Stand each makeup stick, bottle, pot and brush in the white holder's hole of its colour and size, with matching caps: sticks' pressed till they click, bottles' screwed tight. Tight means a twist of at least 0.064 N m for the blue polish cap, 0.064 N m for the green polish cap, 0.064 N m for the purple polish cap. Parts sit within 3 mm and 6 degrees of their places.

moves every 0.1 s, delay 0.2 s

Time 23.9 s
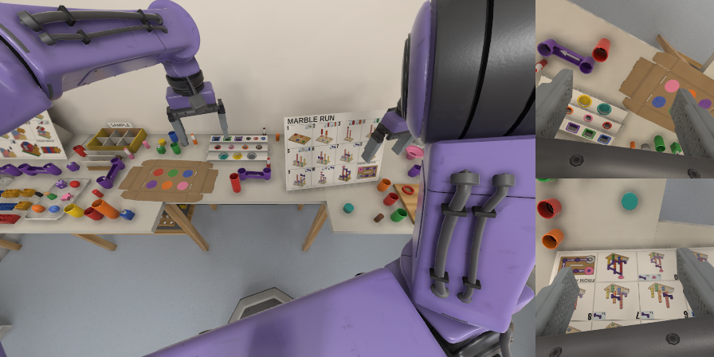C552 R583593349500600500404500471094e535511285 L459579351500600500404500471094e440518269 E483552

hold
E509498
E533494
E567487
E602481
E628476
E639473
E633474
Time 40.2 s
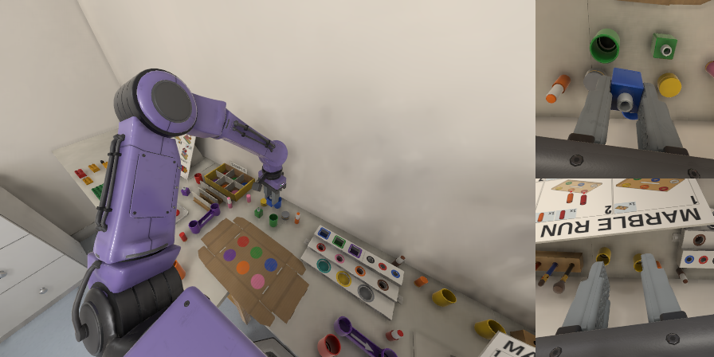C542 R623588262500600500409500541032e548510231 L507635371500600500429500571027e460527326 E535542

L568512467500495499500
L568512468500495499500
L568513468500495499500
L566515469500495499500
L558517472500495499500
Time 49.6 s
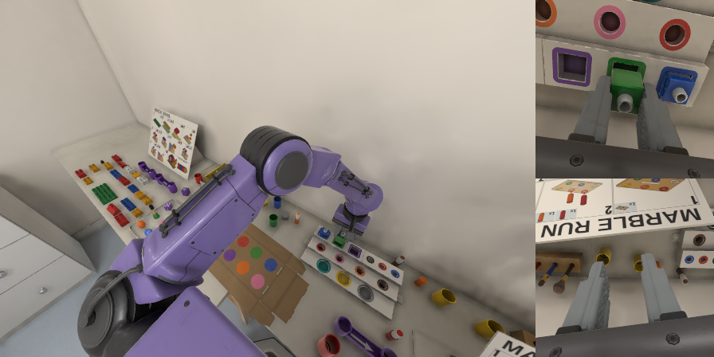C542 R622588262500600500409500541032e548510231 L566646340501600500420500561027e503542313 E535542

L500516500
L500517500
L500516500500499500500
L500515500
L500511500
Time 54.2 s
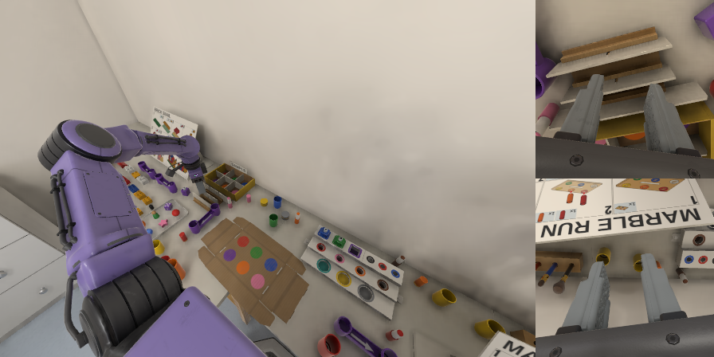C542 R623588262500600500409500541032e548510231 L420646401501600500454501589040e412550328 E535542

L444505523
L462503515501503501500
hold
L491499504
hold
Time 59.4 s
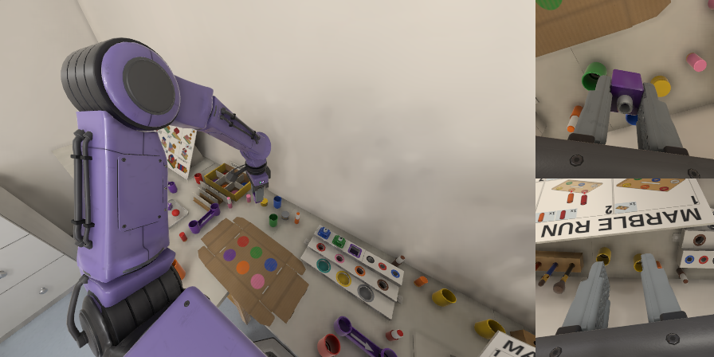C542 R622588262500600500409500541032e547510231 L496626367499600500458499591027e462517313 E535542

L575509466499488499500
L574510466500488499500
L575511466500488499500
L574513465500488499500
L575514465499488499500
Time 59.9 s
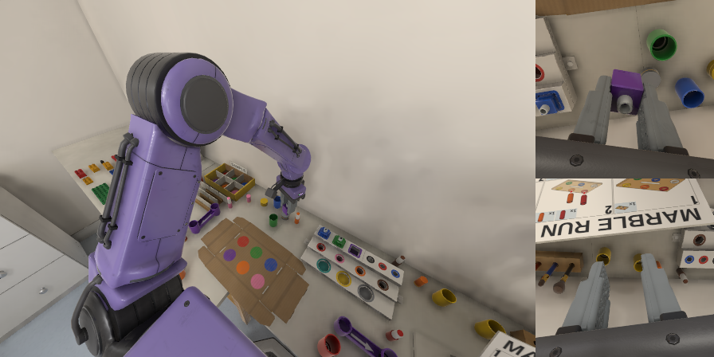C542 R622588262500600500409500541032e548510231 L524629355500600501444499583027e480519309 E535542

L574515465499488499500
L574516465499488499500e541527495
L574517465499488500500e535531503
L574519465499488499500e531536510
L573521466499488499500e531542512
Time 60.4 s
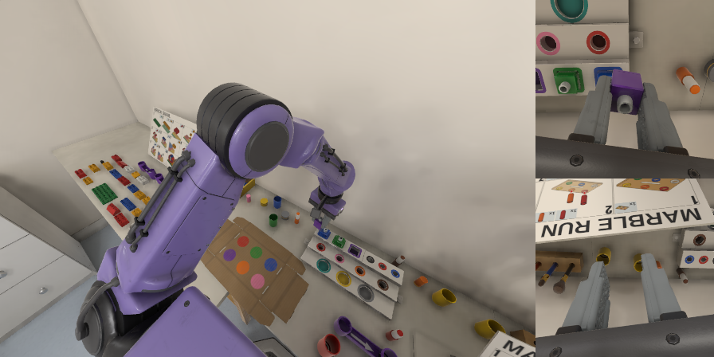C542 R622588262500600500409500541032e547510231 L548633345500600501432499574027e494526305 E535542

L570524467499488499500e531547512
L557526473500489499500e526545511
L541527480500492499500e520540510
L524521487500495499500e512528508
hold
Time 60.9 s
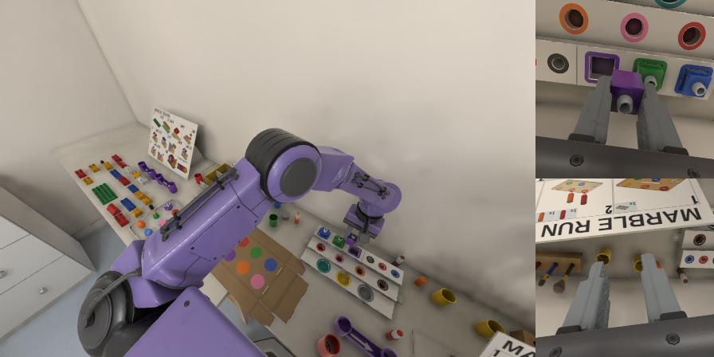C542 R622588262500600500409500541032e547510231 L573641334499600500422499563027e505541309 E535542

L505506496
hold
hold
hold
L500503499
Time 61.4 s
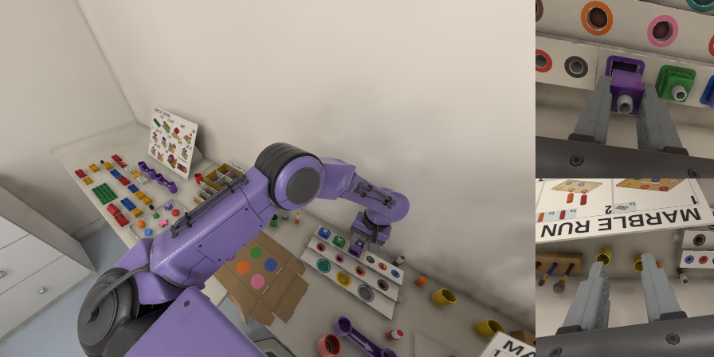C542 R622588262500600500409500541032e548510231 L578646331500600500420500560027e509548311 E535542

L500506499e500505504
L500509499e500507506
L500512499e499509508
L500514500e500511508
L500515499e500512508
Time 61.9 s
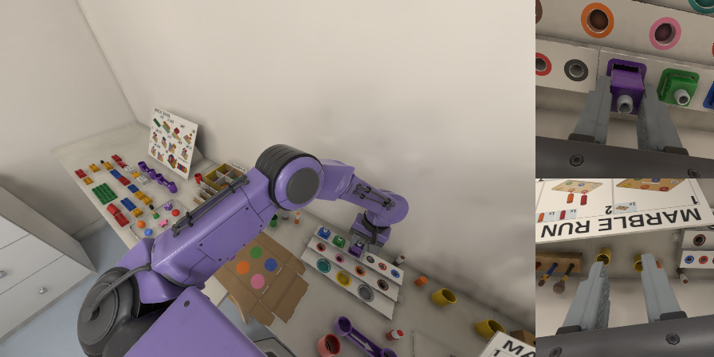C542 R622588262500600500409500541032e548510231 L578648331500600500420500560027e509550312 E535542

L500515499e501512507
L500514500e500511507
L500510500
hold
hold
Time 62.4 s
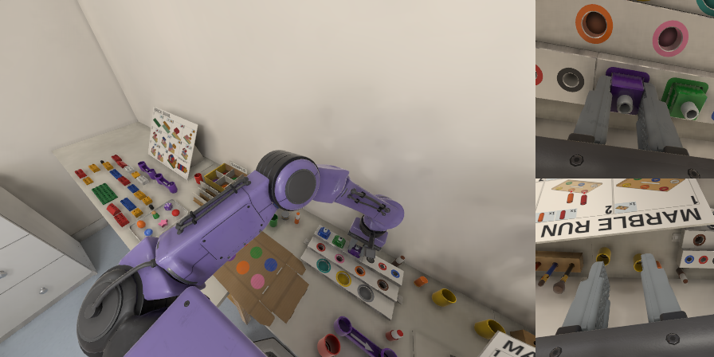C542 R622588262500600500409500541032e548510231 L578653331500600500420500560027e509553314 E535542

hold
hold
L500500500500500500511
hold
hold
hold
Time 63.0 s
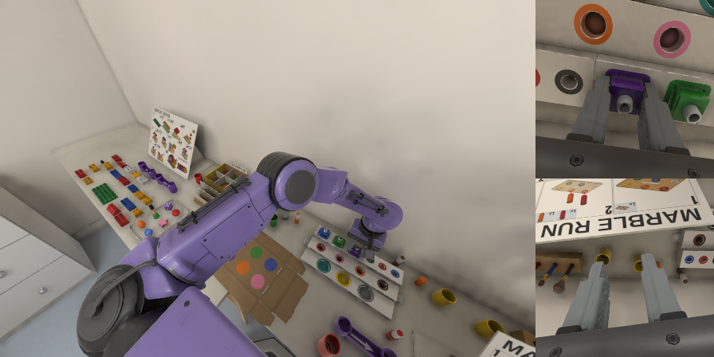C542 R622588262500600500409500541032e548510231 L578654331500600500420500560039e509554315 E535542

L500494500
L500482500
L500474494500502499500
L500473484501506499500
L501479468502512498500e494476490
L503486451504517497500e495477488
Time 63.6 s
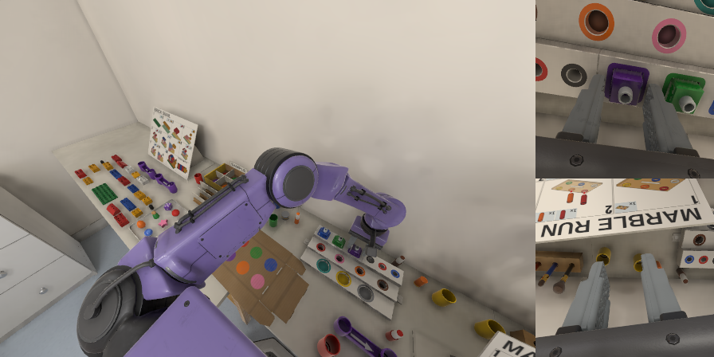C542 R622588262500600500409500541032e548510231 L578649330500600500421500561038e508552314 E535542

L504491438505522495500e496480488
L504495430505524494500e498483488
L504498427504525494500e500489490
L504499426504525494500e502494491
L504501425503525494500e505499491
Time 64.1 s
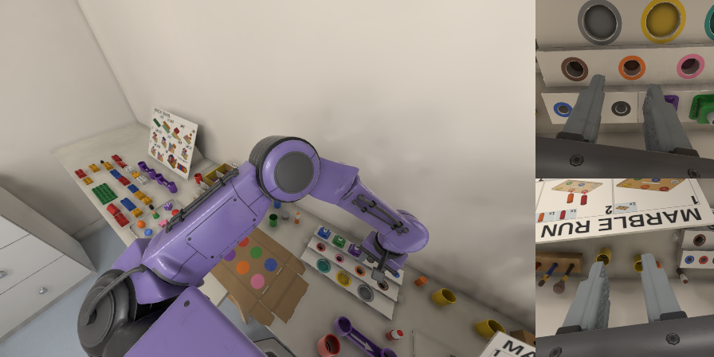C542 R622588262500600500409500541032e548510231 L579644308507600505440500580038e506542309 E535542

L504501425503525493500e507505494
L504502430502524493500e507510498
L504502438502521494500e508512499
L503502454501516495500e507512500
L502501472e505508500
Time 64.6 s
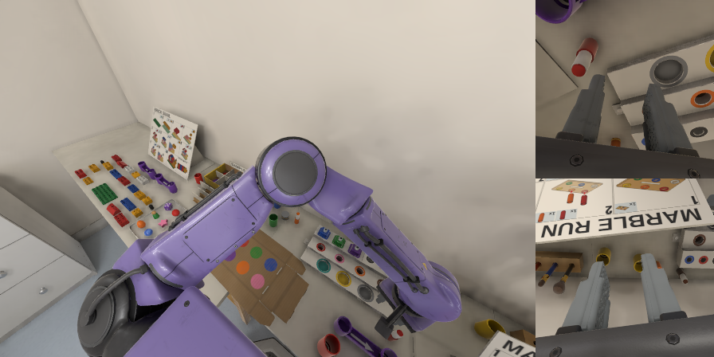C542 R622588262500600500409500541032e548510231 L581645284516598506465500594038e508543307 E535542

L501501486e502505501
hold
hold
hold
hold
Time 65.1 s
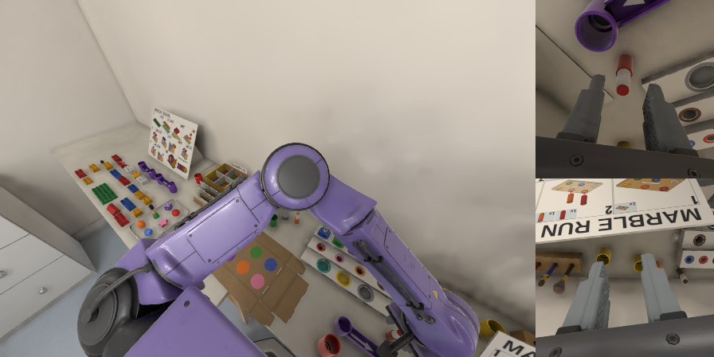C542 R622588262500600500409500541032e548510231 L582645274520598505476500597038e510546307 E535542

L501502501500505500494
L502504502500510500500
L502507502500514500500
L503510502500515500500
L505520501500511500500e505522509
L507531501500507500500e509533509
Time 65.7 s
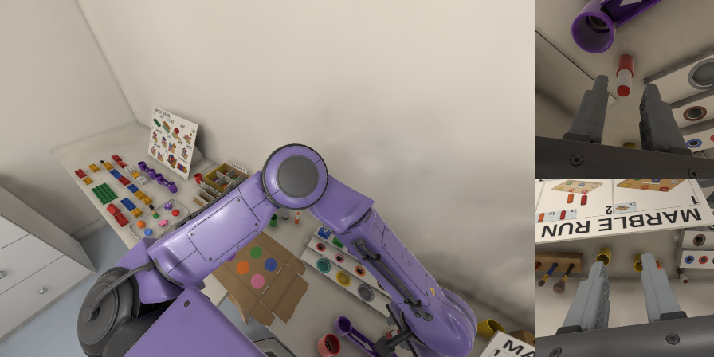C542 R622587262500600500409500541032e548510231 L582646275521598503483500599032e510547309 E535542

L507535500e509539510
L507533501e507539510
L504522501e504527507
L502512500e502516504
hold
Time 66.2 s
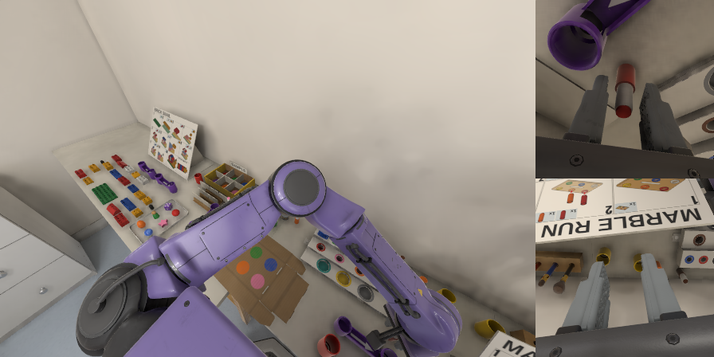C542 R622588262500600500409500541032e547510231 L584656275520598501493500600032e512559312 E535542

hold
hold
hold
L500500500500500500467
hold
hold
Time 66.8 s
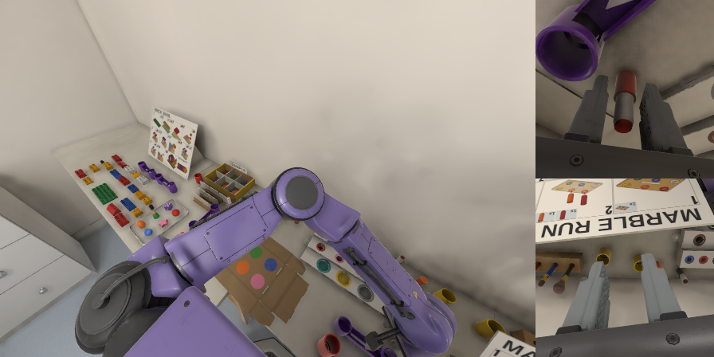C542 R622588262500600500409500541032e548510231 L585659275521598501493500600032e513563313 E535542

hold
L499492501500498500500
L499479503500495500500
L496463508500490500500
L491451517500486500500e481465509
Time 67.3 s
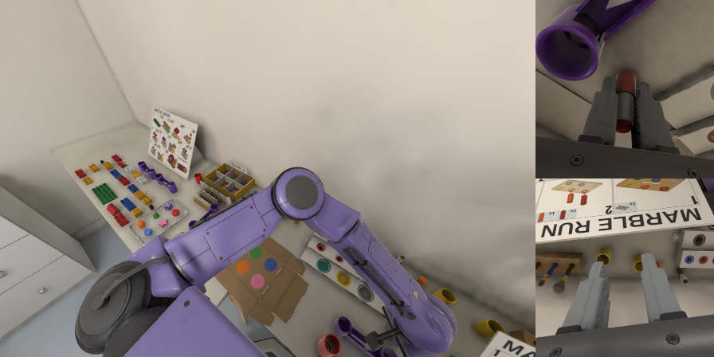C542 R622588262500600500409500541032e548510231 L585658275521598501492500600019e513562313 E535542

L484448528500483500500e473461514
L477452539500481500500e466463520
L472460549500480500500e462466522
L469469555500480501500e459471524
L466478559500480501500e458477524
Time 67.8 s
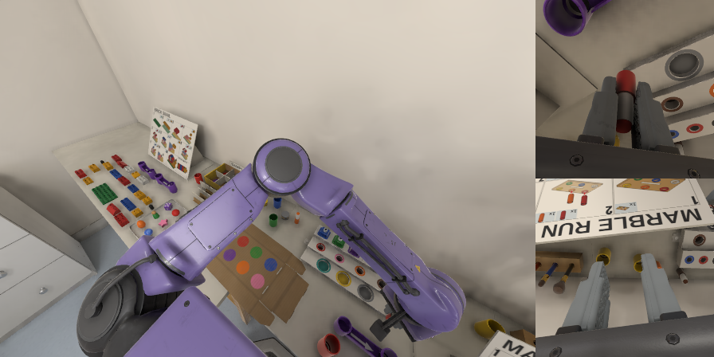C542 R622588262500600500409500541032e548510231 L579640285521598506471500596019e502548318 E535542

L465486562500480501500e458482523
L464494563500480501500e459487522
L464500564500479501500e461491520
L464506563500479501500e463496519
L464512562500479500500e466500518
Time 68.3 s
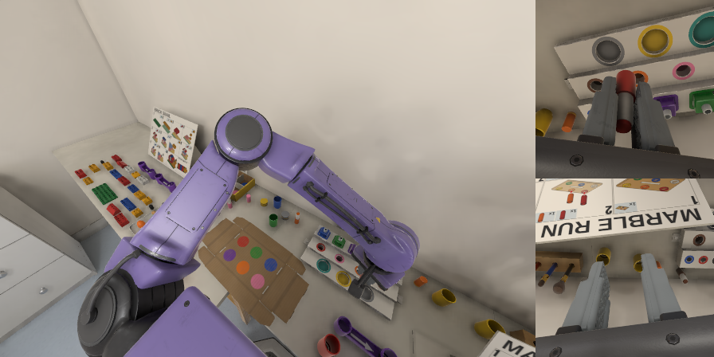C542 R622588262500600500409500541032e548510231 L567634308518598511448501585019e487541327 E535542

L465519561500480500500e470504517
L466526558500480500500e476508516
L471532549500481501500e485511513
L478535537501484501500e496513509
L486530523501488500500
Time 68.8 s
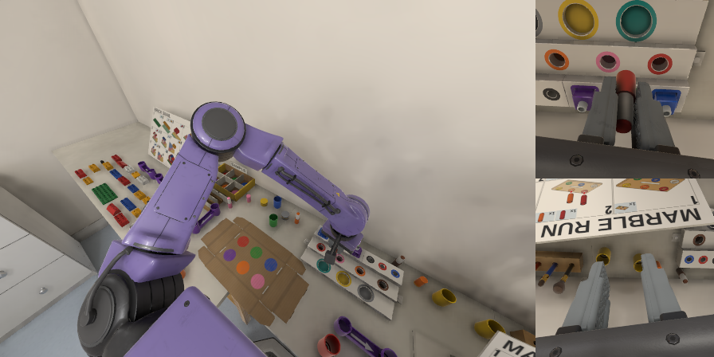C542 R623588262500600500409500541032e548510231 L554641331515598514427501568019e476542334 E535542

L493520512
L497510504
hold
hold
hold
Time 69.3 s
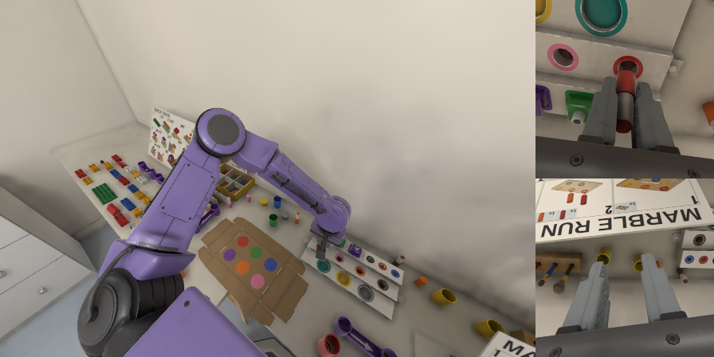C542 R622588262500600500409500541032e548510231 L550649336513598517420500560019e476545335 E535542

L500500500
L500501500
L499503501500500501500
L499507501
L499512501
L500517500
L500520500
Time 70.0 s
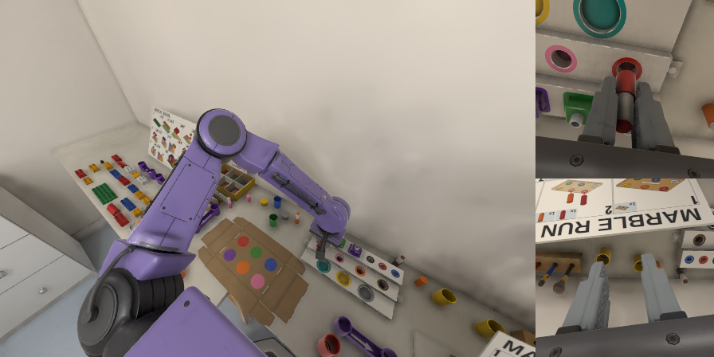C542 R622588262500600500409500541032e548510231 L550650337512598517420500560019e477546335 E535542

L500518500
hold
hold
hold
hold
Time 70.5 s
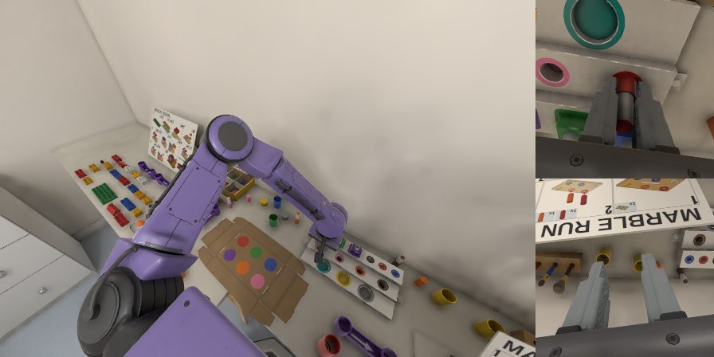C542 R622588262500600500409500541032e548510231 L550656337512598517420500560019e480548335 E535542

L499501500500499500514
hold
hold
hold
L500497500
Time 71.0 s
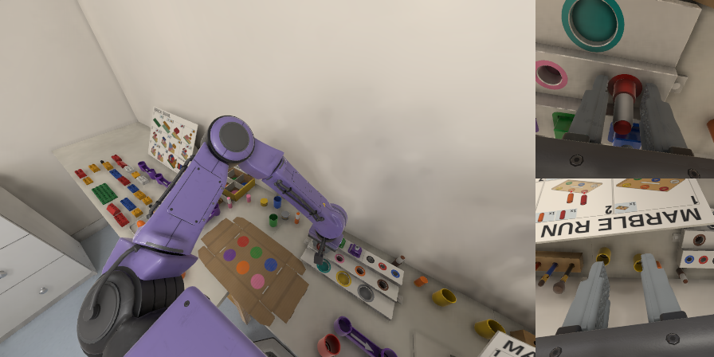C542 R622588262500600500409500541032e548510231 L550657337512598517420500560033e480548335 E535542

L500485500e492495501
L500472500e486489500
L500463501
L498462503499501501500
L491470516497500502500
L483479529495500504500
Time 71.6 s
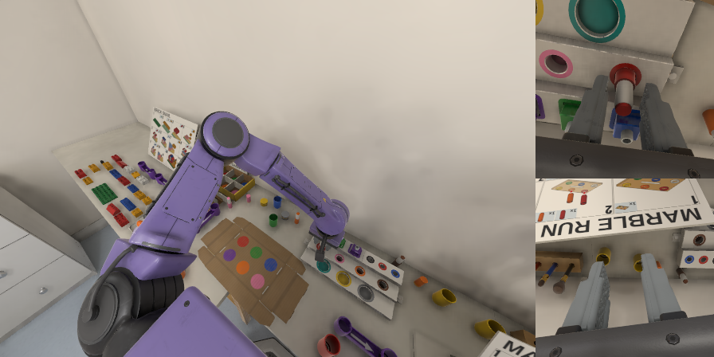C542 R622588262500600500409500541032e548510231 L550651337512598517420500560033e477546335 E535542

L475490544493499505500e468511515
L469497554492499506500e468518517
L466503559491499506500e471523517
L465507559491500507500e477525515
L469508553492500506500
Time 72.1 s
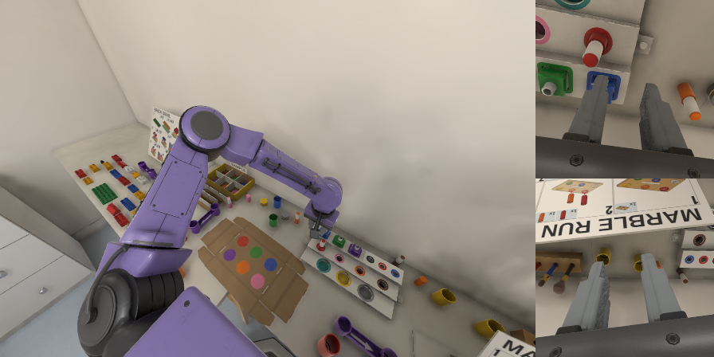C542 R622588262500600500409500541032e548510231 L544643347508599511420500559033e467546338 E535542

L474507543493500505500
L483505529
hold
hold
hold
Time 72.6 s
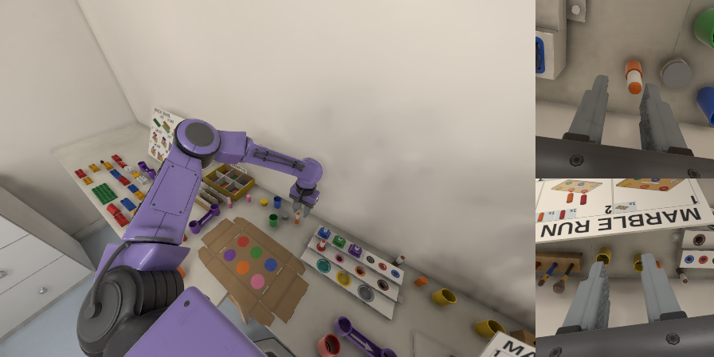C542 R622588262500600500409500541032e548510231 L533645366501600500419501559033e460554343 E535542

hold
hold
L499510500
L499521500
L499532500
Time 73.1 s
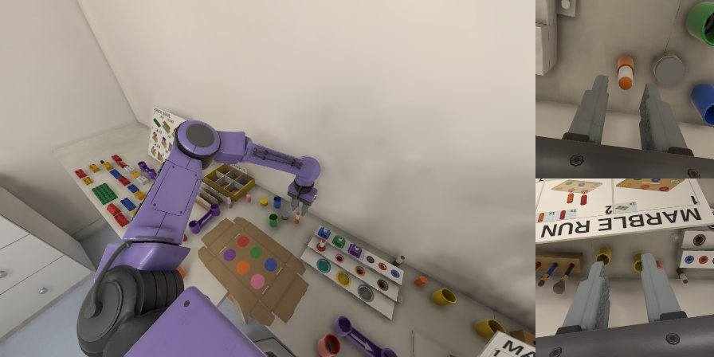C542 R622588262500600500409500541032e548510231 L532646368500600500419500559033e460554343 E535542

L500537500e509518504
L500534500e508518504
L500528500e506515503
L500517500e503510502
Le502505501
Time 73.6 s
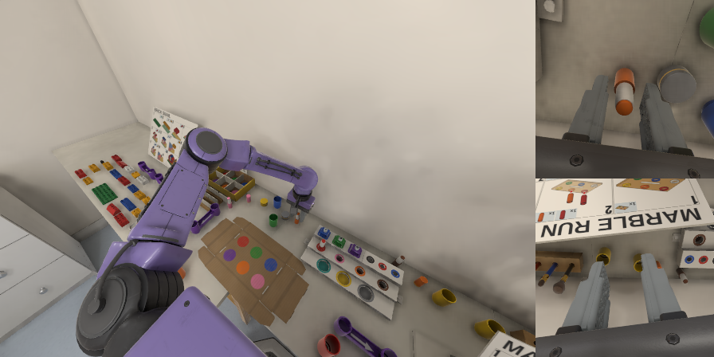C542 R622588262500600500409500541032e548510231 L531657368500600500419500559033e463559344 E535542

hold
hold
hold
L500500500500500500467
hold
hold
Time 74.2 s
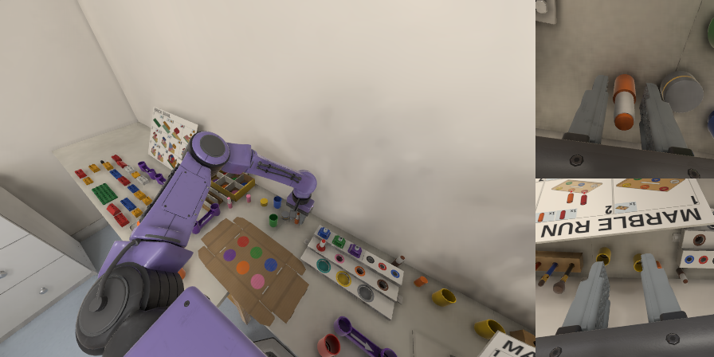C542 R622588262500600500409500541032e548510231 L532660368500600500419500559033e464562345 E535542

hold
L500492499
L502477497
L508461491e496479495
L516450481e501473492
L526450470500500501500e510473489
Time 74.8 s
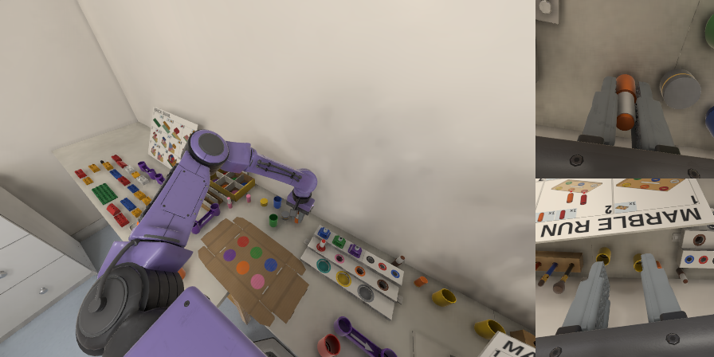C542 R622588262500600500409500541032e548510231 L532655367500600500419500559019e463559344 E535542

L536457459e521475487
L543469451e531481486
L547481446e538486485
L549492444e543492483
L550499443e546497482
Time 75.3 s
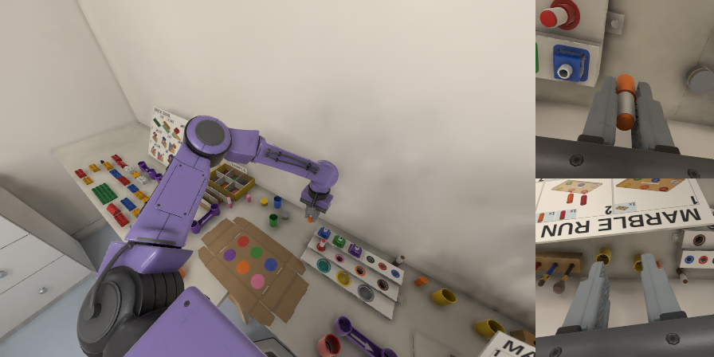C542 R622588262500600500409500541032e548510231 L543641355500600500419499559019e467551340 E535542

L550506443e548502480
L550510443500501499500e549507478
L550515443e550512476
L549519444e550516473
L545523449e546520474
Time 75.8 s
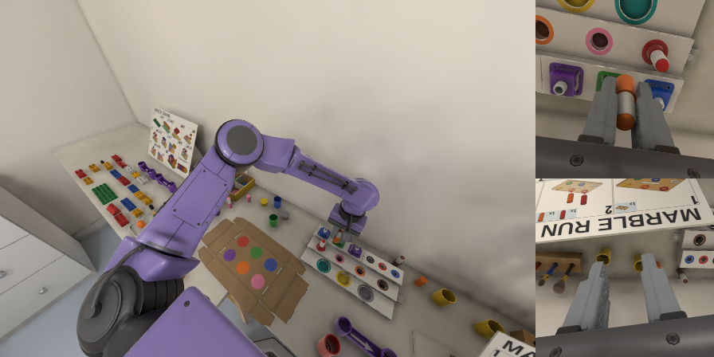C542 R622588262500600500409500541032e548510231 L562641334499600500419499559019e485550333 E535542

L537525457
L527522469
L515515482
hold
L502503498
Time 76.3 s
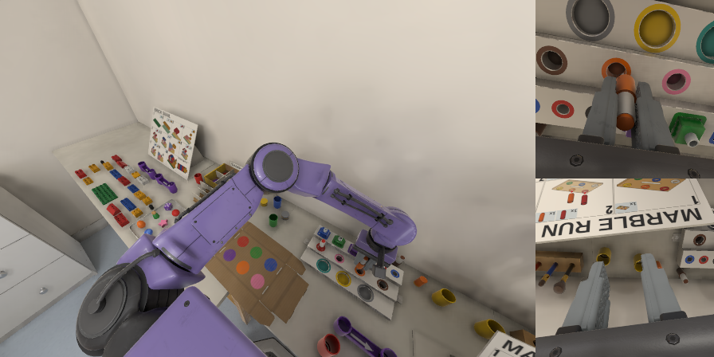C542 R622588262500600500409500541032e547510231 L577650317499600500420499560019e501556324 E535542

hold
hold
hold
L500505500
L500510500
L500514500
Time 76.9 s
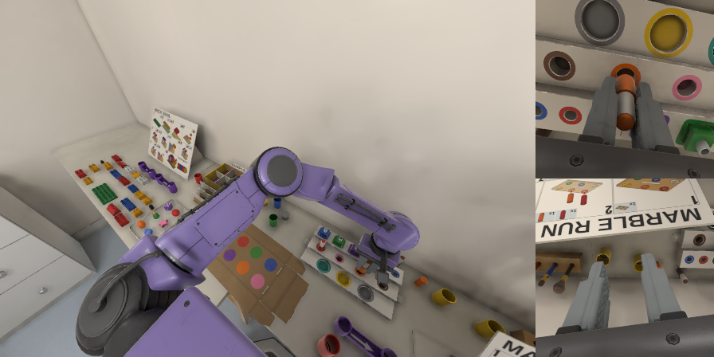C542 R622588262500600500409500541032e548510231 L578651316500600500420500560019e503558323 E535542

L500515501
L500515500
L499515500
hold
L500506500
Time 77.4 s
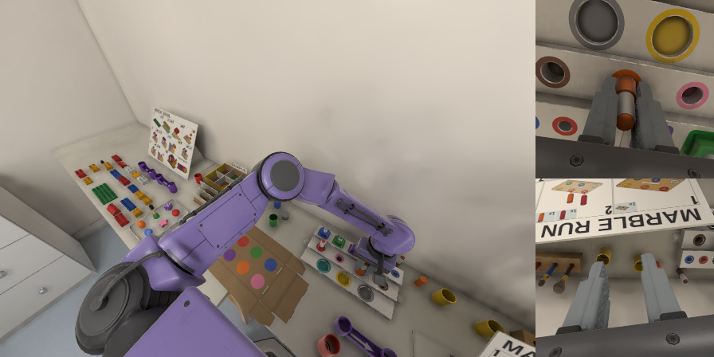C542 R622588262500600500409500541032e548510231 L578656316500600500420500560019e505560322 E535542

hold
hold
hold
hold
L500501500500500500514
hold
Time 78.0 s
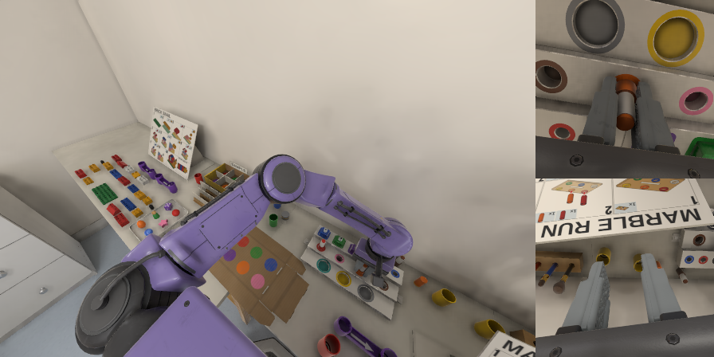C542 R623588262500600500409500541032e548510231 L578658316500600500420500560019e505562322 E535542

hold
hold
L500492500
L500477500e494490503
L499466501
L497462502
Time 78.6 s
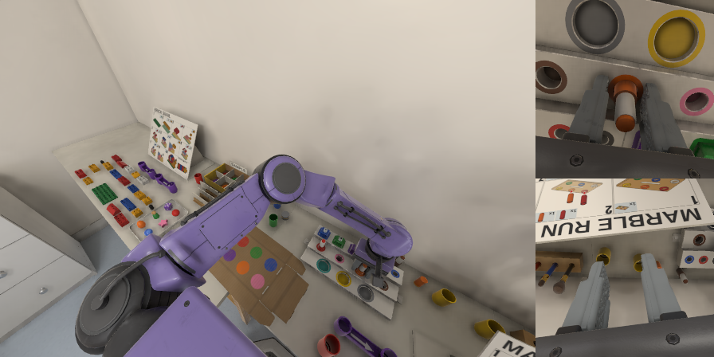C542 R622588262500600500409500541032e548510231 L578658316500600500420500560033e505561322 E535542

L487468507500498501500
L473476517500494501500
L458485526500491501500e463476520
L446491533499488500500
L439495537499487500500
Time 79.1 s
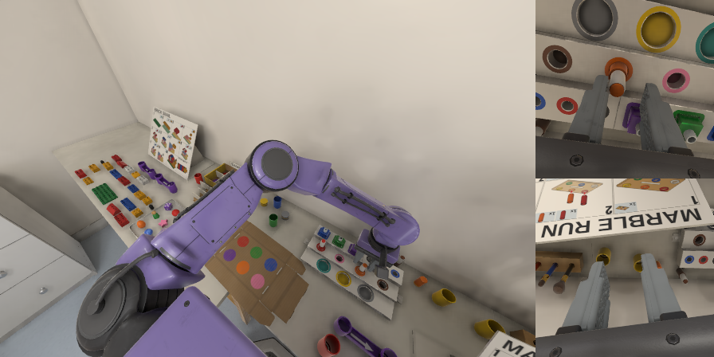C542 R622588262500600500409500541032e547510231 L574645319500600501418499557033e497552326 E535542

L436497538500487500500e446481523
L435498539500487501500
L436499539500487501500
L436500539500486501500e444489514
L435501539500486500500e443492512
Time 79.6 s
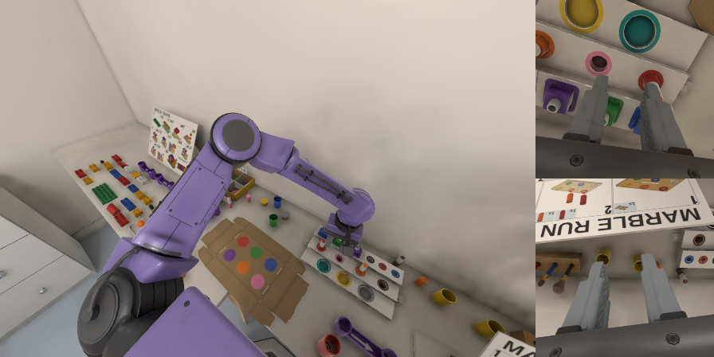C542 R623588262500600500409500541032e548510231 L552643332500600500410500543033e478544334 E535542

L435502539500486500500e442495510
L435502539500487500500e443497507
L435502539500487501500e444500504
L435502539500487501500e444502501
L435502539500486501500e445505499
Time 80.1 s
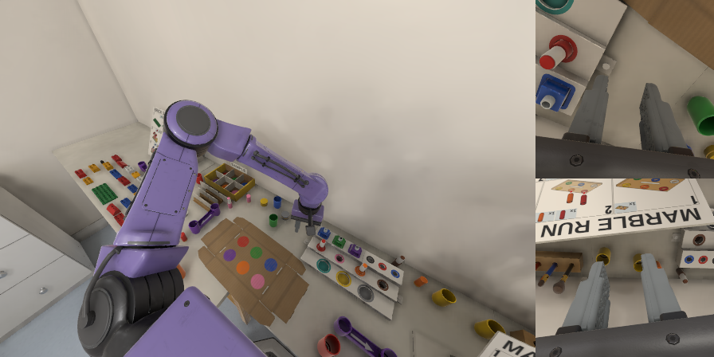C542 R623588262500600500409500541032e548510231 L530644346501600500404501528033e460542337 E535542

L435503539500486501500e446507496
L435503539500486501500e447509494
L435503539500486501500e449511492
L435502540500487501500e451513491
L435502540500487501500e454514490
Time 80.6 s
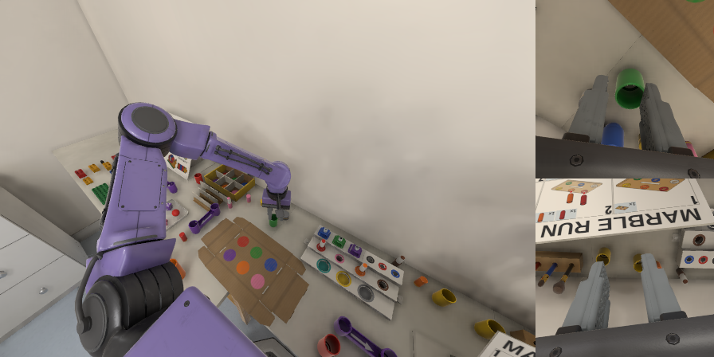C542 R622588262500600500409500541032e548510231 L506644360500600500401500511033e439544337 E535542

L434502540500487501500e458516489
L434503540500486501500e461517488
L434503540500486501500e465518488
L434502540500486501500e469518489
L439502537500487501500e475515490
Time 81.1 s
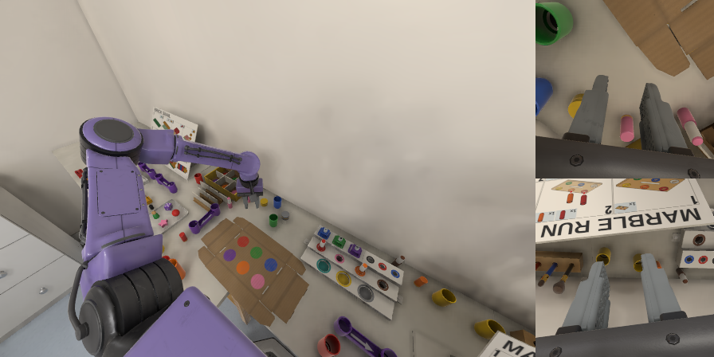C542 R622588262500600500409500541032e548510231 L479645377500600500400500492033e418551332 E535542

L446501533500489501500e480514492
L459501525501492501500
L474501516501495501500
hold
hold
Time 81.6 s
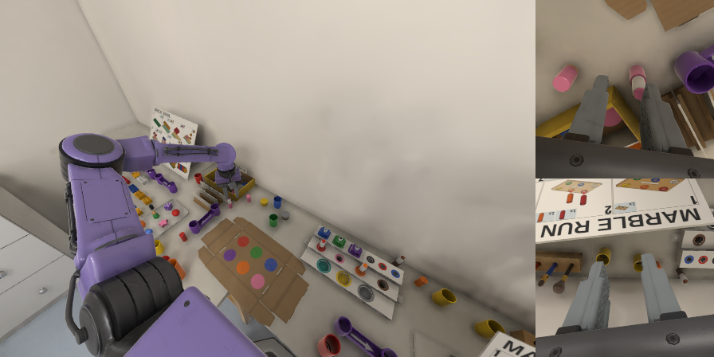C542 R623588262500600500409500541032e548510231 L460645388501600500402500478033e411556330 E535542

hold
hold
hold
L499508497
L499517494
L499529494
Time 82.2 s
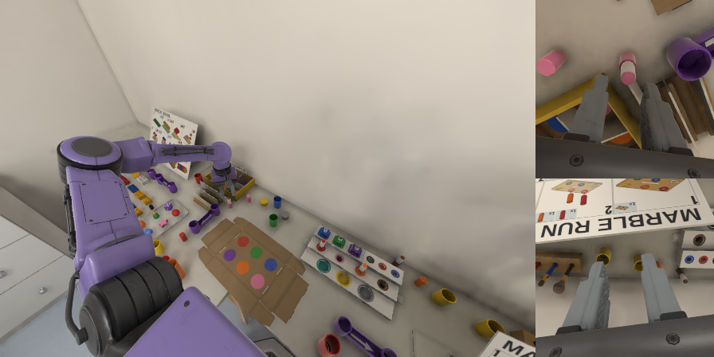C542 R622588262500600500409500541032e548510231 L457645390500600500403500476033e410556329 E535542

L500536496
L500536498
L500530499e507510508
L500520500
hold
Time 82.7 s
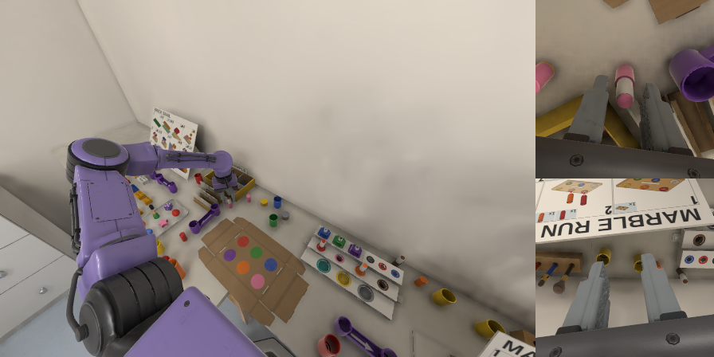C542 R623588262500600500409500541032e548510231 L457655389500600500403500476033e412558332 E535542

hold
hold
hold
L500500500500500500467
hold
